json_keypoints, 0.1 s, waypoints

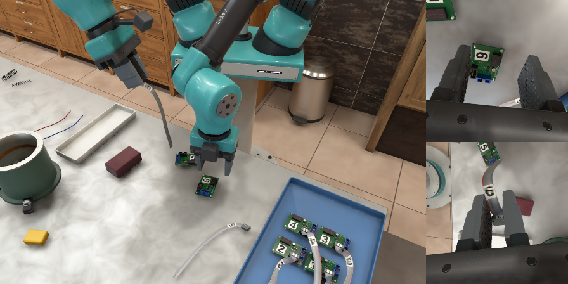R 648 -157 1040, 8 44 -89, 99 -11 3, 16. L 686 12 851, 0 0 -100, 10 100 0, 54. Camera 1184 95 1395, -72 -13 -68, -16 99 -1
{"right": {"points": [638.3, -210.0, 1147.4, 629.9, -155.3, 1039.4, 665.8, -159.3, 1040.7]}, "left": {"points": [686.9, 11.5, 970.7, 689.8, 48.4, 850.8, 682.7, -25.2, 850.7]}}

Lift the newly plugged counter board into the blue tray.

{"right": {"points": [623.4, -232.1, 1167.4, 616.1, -167.7, 1065.6, 643.1, -167.5, 1067.3]}, "left": {"points": [683.1, 3.8, 957.7, 687.4, 40.6, 837.8, 677.7, -32.7, 837.7]}}
